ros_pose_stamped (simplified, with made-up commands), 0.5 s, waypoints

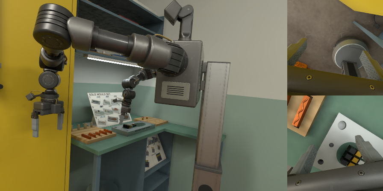R 496 -266 92, 23 2 -97, 44 -89 9, 80. L 519 362 170, 0 0 -100, 0 -100 0, 110. Base. Camera -79 934 409, 32 -94 -9, -94 -33 8
right_pose: {position: {x: 0.4957, y: -0.2665, z: 0.0923}, orientation: {x: 0.966, y: 0.230, z: 0.117, w: 0.017}}
right_gripper: {position: 0.0802}
left_pose: {position: {x: 0.5192, y: 0.3620, z: 0.1701}, orientation: {x: 1.000, y: 0.000, z: 0.001, w: 0.001}}
left_gripper: {position: 0.1100}
base: {forward: 0.0000, left: 0.0000, turn_left: 0.000}

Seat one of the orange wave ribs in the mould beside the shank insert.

right_pose: {position: {x: 0.5432, y: -0.1645, z: 0.0717}, orientation: {x: 0.862, y: 0.506, z: 0.033, w: 0.005}}
left_pose: {position: {x: 0.5192, y: 0.3619, z: 0.1701}, orientation: {x: 1.000, y: 0.000, z: 0.001, w: 0.001}}
